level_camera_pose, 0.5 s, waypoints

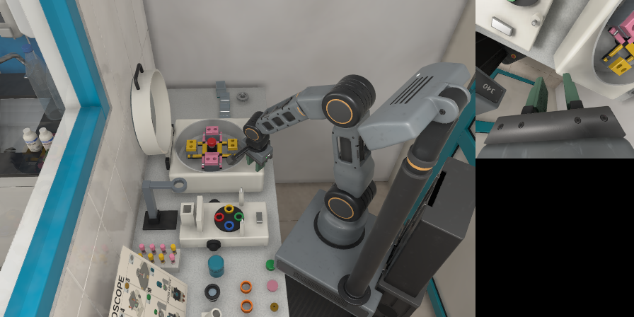R 57 1016 885, 0 100 10, -70 -7 71, 30. Base. Camera 1228, 0 75 67, 100 0 0
R514754471500600510430493571030 B500500500

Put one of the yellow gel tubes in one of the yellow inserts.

R478759439500600505430496571030
